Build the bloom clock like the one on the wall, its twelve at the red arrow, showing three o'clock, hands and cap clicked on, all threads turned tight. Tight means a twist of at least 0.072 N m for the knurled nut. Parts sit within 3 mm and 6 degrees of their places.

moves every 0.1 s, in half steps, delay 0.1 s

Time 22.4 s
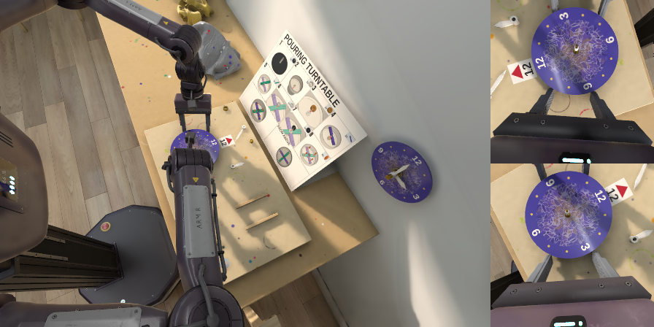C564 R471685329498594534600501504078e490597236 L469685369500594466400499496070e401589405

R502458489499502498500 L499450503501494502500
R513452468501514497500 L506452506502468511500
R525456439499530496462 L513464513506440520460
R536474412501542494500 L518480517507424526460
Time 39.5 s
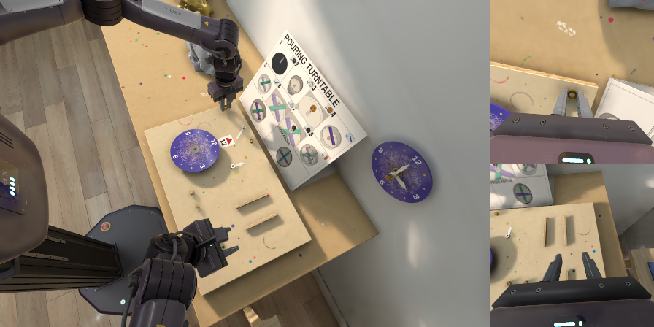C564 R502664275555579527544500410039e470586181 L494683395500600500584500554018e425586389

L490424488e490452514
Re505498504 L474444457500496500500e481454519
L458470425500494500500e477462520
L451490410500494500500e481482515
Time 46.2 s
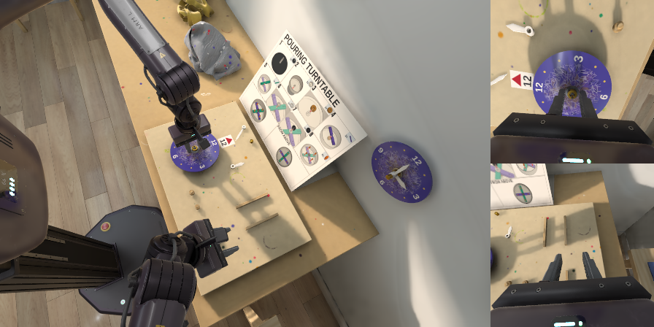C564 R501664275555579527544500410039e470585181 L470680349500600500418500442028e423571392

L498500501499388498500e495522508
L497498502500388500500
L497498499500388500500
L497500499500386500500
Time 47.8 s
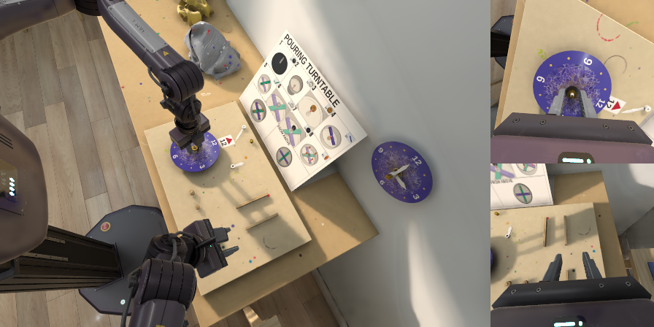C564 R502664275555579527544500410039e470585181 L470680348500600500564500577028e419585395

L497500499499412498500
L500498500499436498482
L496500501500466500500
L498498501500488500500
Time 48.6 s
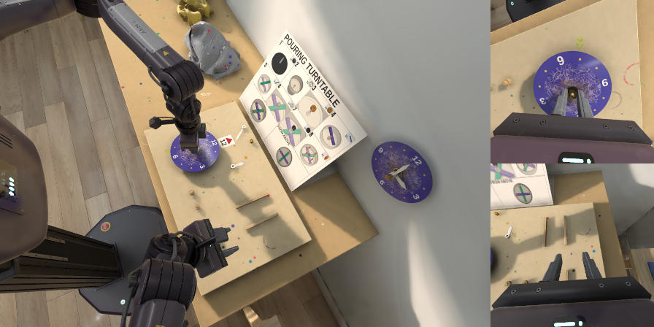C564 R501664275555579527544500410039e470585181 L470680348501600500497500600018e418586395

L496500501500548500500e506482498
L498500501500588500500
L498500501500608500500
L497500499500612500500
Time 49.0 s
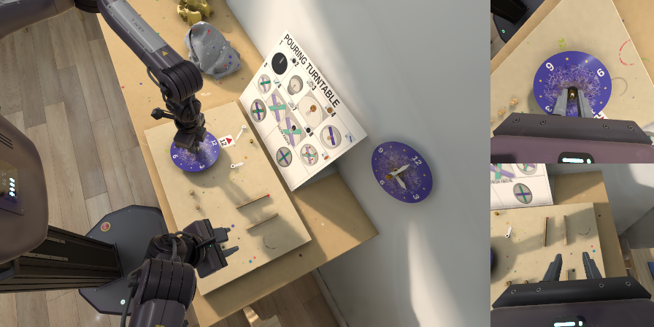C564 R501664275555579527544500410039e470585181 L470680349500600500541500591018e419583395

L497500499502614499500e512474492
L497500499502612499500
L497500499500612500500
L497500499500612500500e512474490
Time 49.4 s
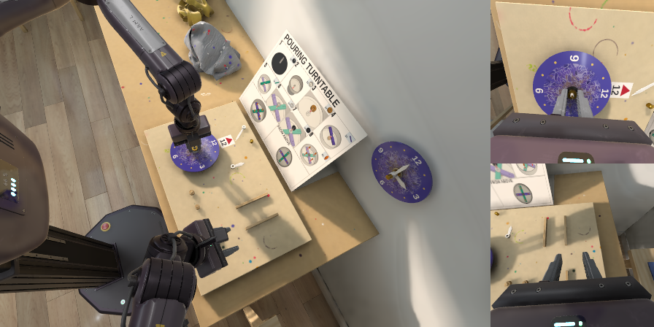C564 R502664275555579527544500410039e470586181 L470680349501600500596499529018e421578394

L497500499502612499500
L497500499502612499500
L497500499500612500500e511472488
L496500501500614500500
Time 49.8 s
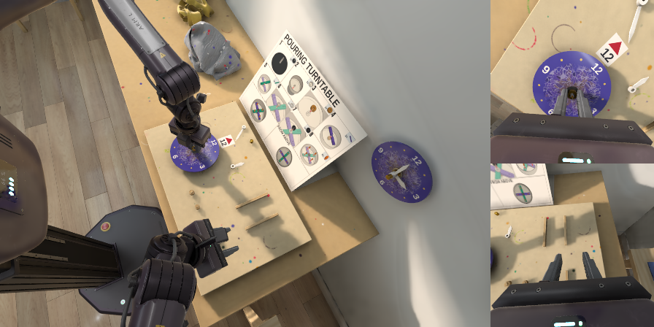C564 R501664275555579527544500410039e470585181 L470680348501600500585499447018e423572392

L496500501500614500500
L496500501500612500500
L496500501502612499500e510486486
L496500501502612499500e508496490
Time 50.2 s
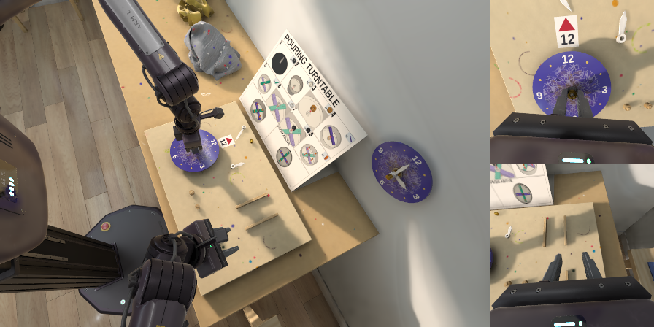C564 R502664275555579527544500410039e470585181 L470680348501600500516499401018e425566389

L497500502501612502500e506500494
L497500502501612502500e503506498
L497500502500612500500
L497500502500612500500e502502499
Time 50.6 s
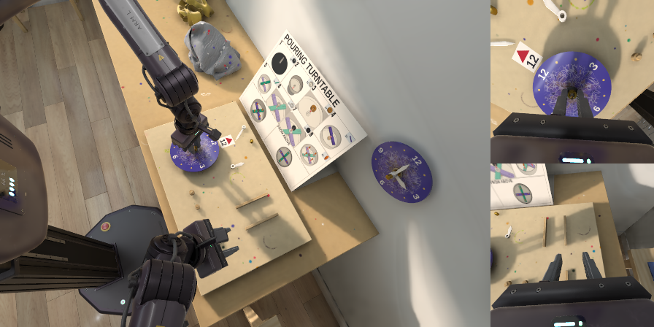C564 R502664275555579527544500410039e470585181 L470680348500600500436500423018e425565388

L498500501502612499500e502502499
L498500501500612500500e502502499
L498500501500614500500
L498500501500608500500
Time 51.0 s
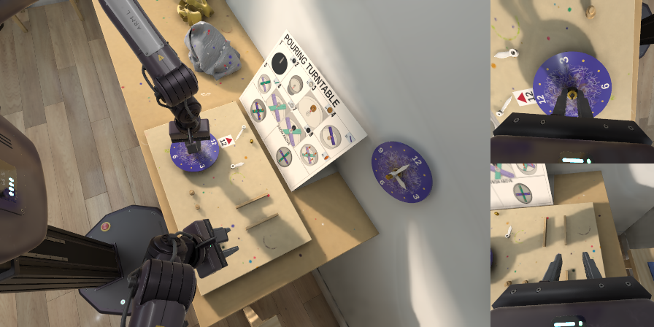C564 R501664275555579527544500410039e470585181 L470680348500600500400500497018e426565388

L498500501502588499500
L498500501502564499500
L498498501500534500500
L498498501500512500500
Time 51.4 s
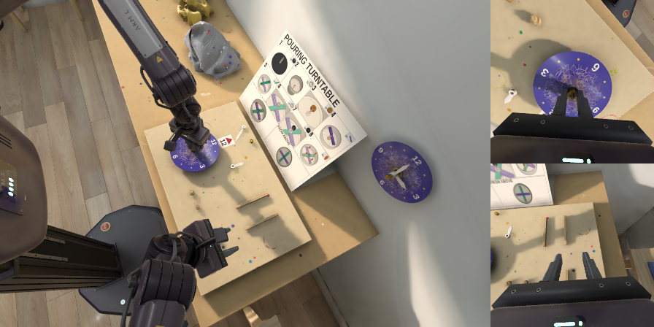C564 R501664275555579527544500410039e470585181 L470680348500600500415500553018e427560385

hold
hold
L496500501500500500510
hold
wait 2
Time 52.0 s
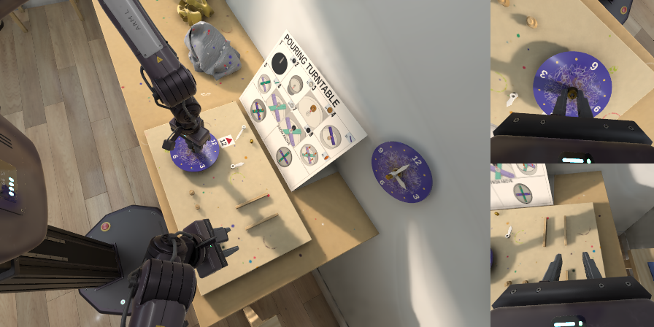C564 R501664275555579527544500410039e470585181 L470680348500600500417500555018e428560385

L498498501
L498498501
L498498501499492498500
L497500499499452498500
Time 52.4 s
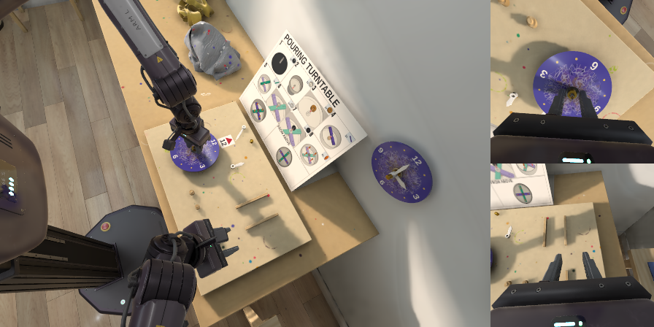C564 R502664275555579527544500410039e470585181 L470680349500600500416500555028e428560385

L497500499500410500500
L497498502500392500500
L497498502500388500500
L498500501499386498500
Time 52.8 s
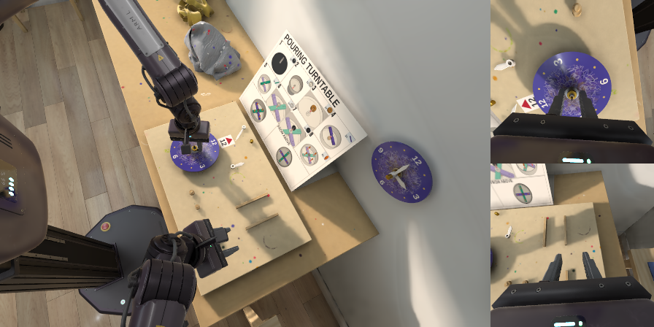C564 R502664275555579527544500410039e470585181 L470680348500600500400500492028e426565388

L498500501499386498500
L498498501500388500500
L497498499500388500500
L497500499499388498500e491524508
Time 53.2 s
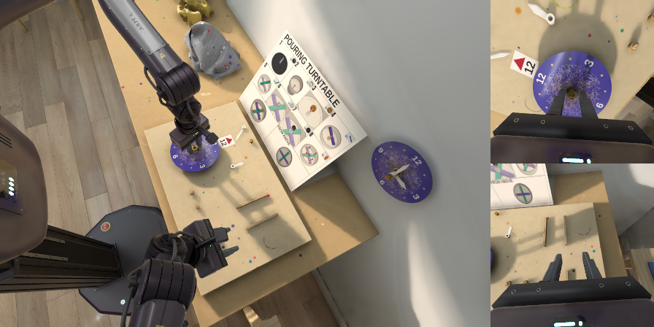C564 R501664275555579527544500410039e470585181 L470680348500600500440500420028e423572392

L498500501499388498500
L498498501500388500500
L498500501500388500500
L497500499500388500500
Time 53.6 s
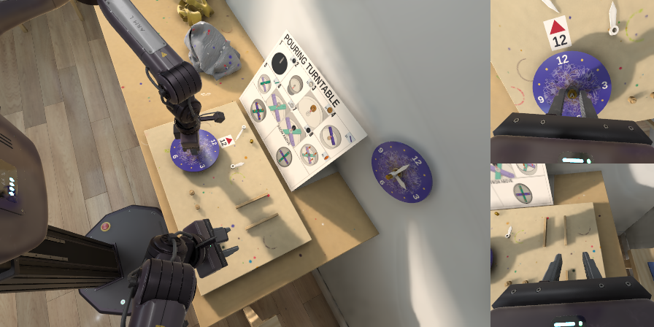C564 R501664275555579527544500410039e470585181 L470680348500600500521500402028e421578394

L496498501499386498500e493520504
L496498501499388498500
L497498499500388500500
L498500501498388501500
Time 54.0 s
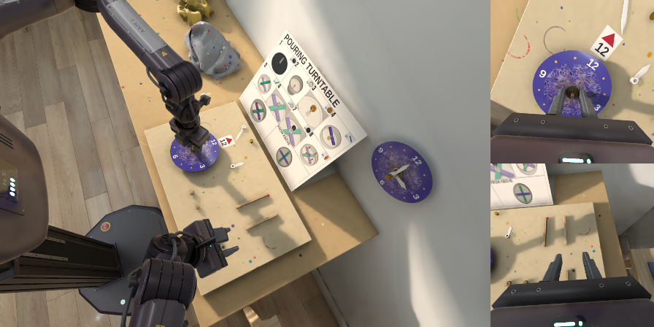C564 R501664275555579527544500410039e470585181 L470680349501600500587499452028e419583395

L498500501500388500500e500502500
L498500501500388500500
L499498498499388498500e503494498
L496500501500388500500
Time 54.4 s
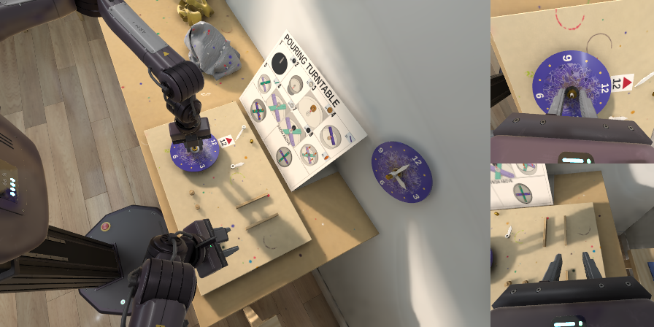C564 R502664275555579527544500410039e470586181 L470680349500600500594500534028e419586395

L498498501500388500500e502506496
L496500501498388501500e503496498
L500498500499390498500
L497498499499410498500e502500499
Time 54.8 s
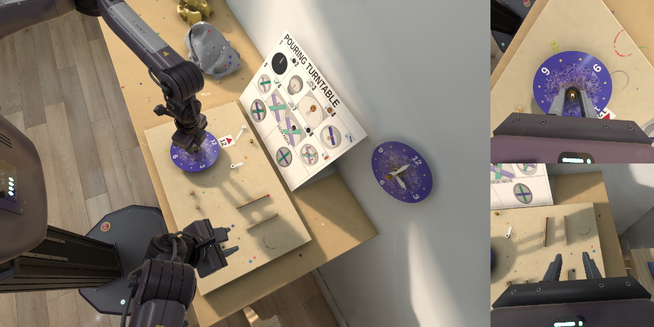C564 R501664275555579527544500410039e470585181 L470680349500600500537500593028e419585395

L496498501500436500481e507492496
L498498501500466500500
hold
hold
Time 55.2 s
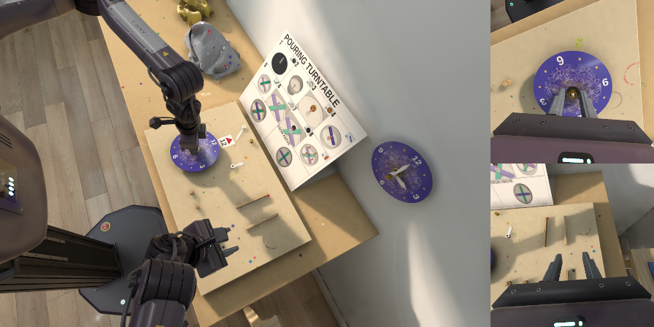C564 R501664275555579527544500410039e470585181 L470680348500600500498500600027e419585395

hold
hold
L498498501500508500500
L498498501500548500500
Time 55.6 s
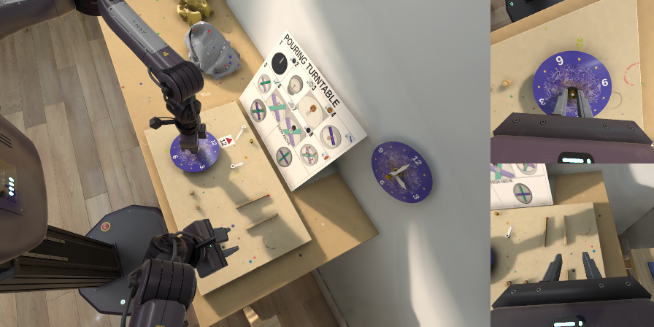C564 R501664275555579527544500410039e470585181 L470680348500600500499500600017e419585395

L497498499500590500500e508476497
L497498499500608500500
L496498501500612500500
L496498501500612500500e512474492
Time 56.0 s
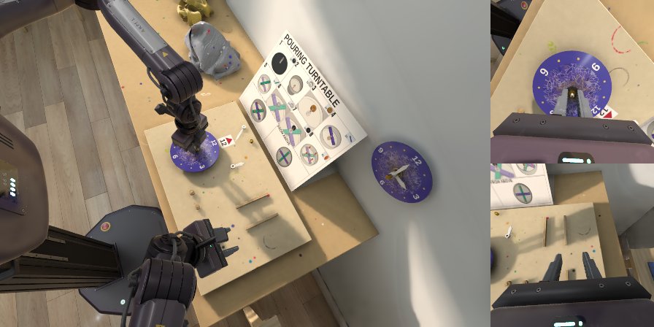C564 R502664275555579527544500410039e470586181 L470680348500600500560500580017e420581394

L498498501502612499500
L498498501502612499500
L497498499500612500500e512470490
L497500499500612500500
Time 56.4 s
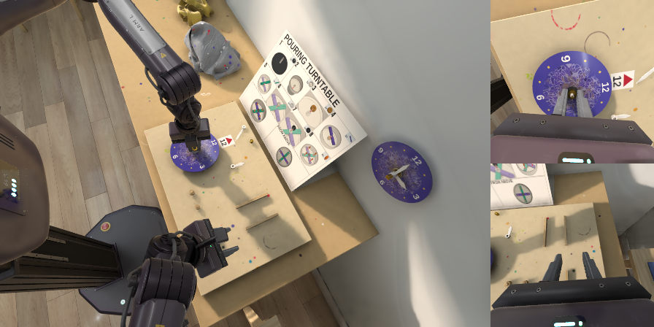C564 R502664275555579527544500410039e470586181 L470680348500600500600500508017e422576393

L498500501500614500500
L496498501500612500500
L496498501500612500500e510468486
L498498501500612500500
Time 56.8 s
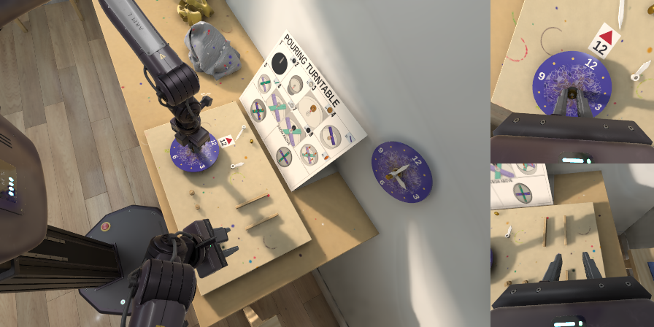C564 R501664275555579527544500410039e470585181 L470680349500600500572500430017e424570391

L498498501500612500500e506484491
L497498499502612499500
L497500499502612499500e502498499
L498498501500614500500e499508503
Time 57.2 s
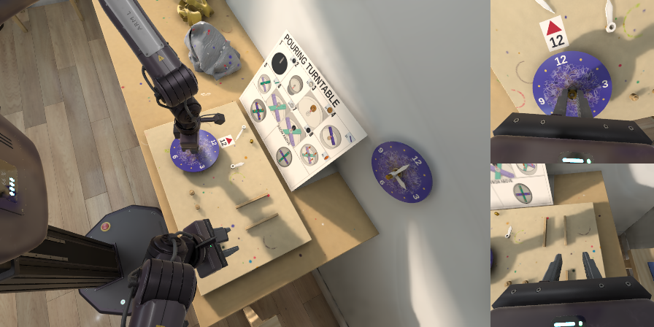C564 R502664275555579527544500410039e470585181 L470680348501600500495500400017e426564388

L497500502500612500500e502506499
L498500501500612500500e502504499
L497498499500612500500e502502499
L497498499500612500500e502502499
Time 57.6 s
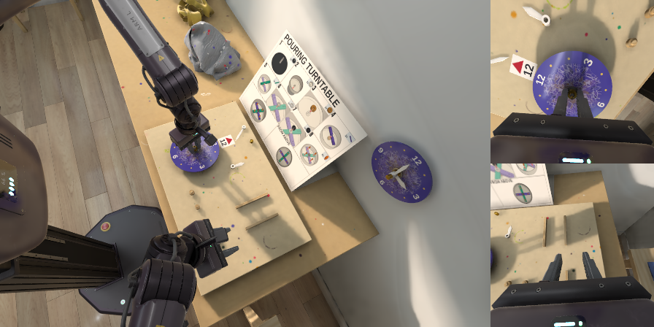C564 R501664275555579527544500410039e470585181 L470681348500600500421500438017e426565388

L497498499500612500500e502502499
L497498502500612500500e504500495
L497498502500608500500
L497498499500590500500
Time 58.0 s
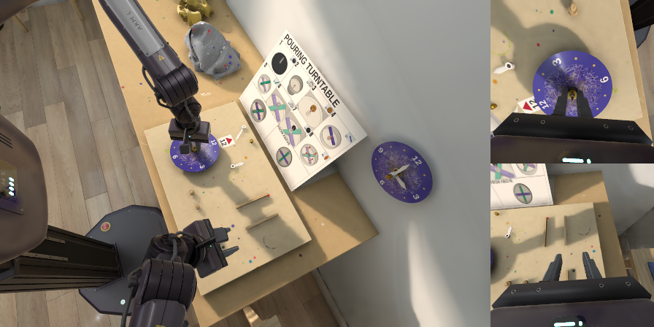C564 R502664275555579527544500410039e470585181 L470681349500600500402500518017e426565388

L497498499502564499500
L498498501500534500500
L498498501500512500500
hold
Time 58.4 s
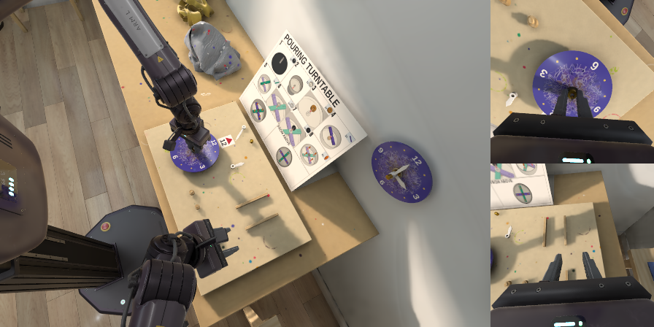C564 R501664275555579527544500410039e470585181 L470681348500600500416500555017e427562386

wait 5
L498498501500500500511
hold
hold
hold
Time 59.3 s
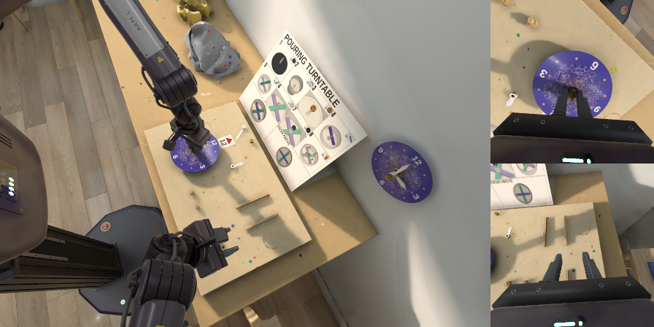C564 R501664275555579527544500410039e470585181 L470681348500600500417500555018e427561386

hold
hold
L497500502500474500500
L497500502500432500500
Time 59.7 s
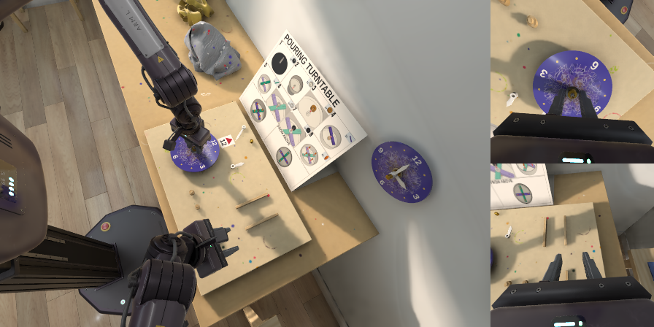C564 R501664275555579527544500410039e470585181 L470680349500600500415500553028e427561386

L497498499499402498500
L496498501499392498500
L496500501500392500500
L498500501500392500500
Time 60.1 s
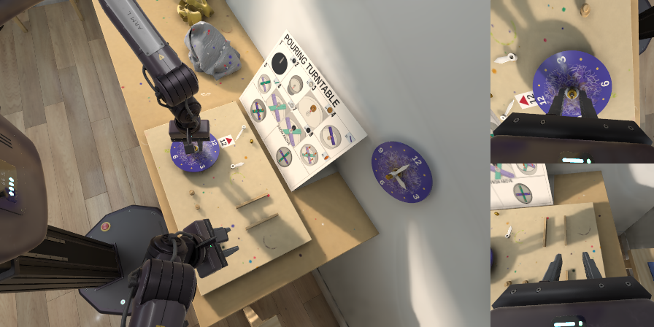C564 R501664275555579527544500410039e470585181 L470680349501600500401501483028e425567389

L498500501499392498500
L498498501499392498500e490522511
L497498499500392500500
L497498499500390500500
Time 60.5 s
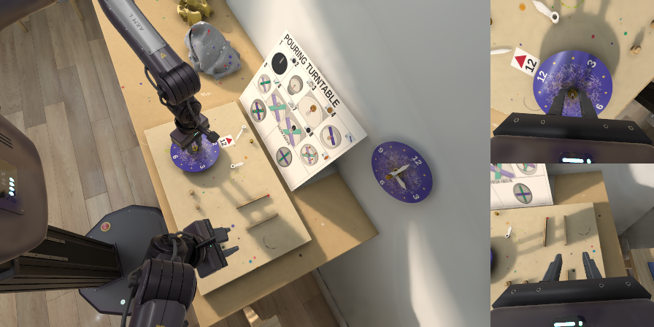C564 R501664275555579527544500410039e470585181 L470680349501600500445500417028e423573392

L497500499499390498500
L498500501499392498500
L498500501498392501500
L498498501500392500500e495518503
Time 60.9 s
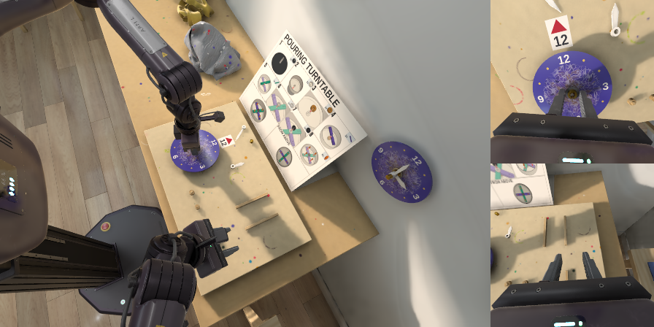C564 R501664275555579527544500410039e470585181 L470680349501600500524500403028e421579394

L497498499500392500500
L497498499500392500500
L496500501500392500500
L497500499500392500500e501508497
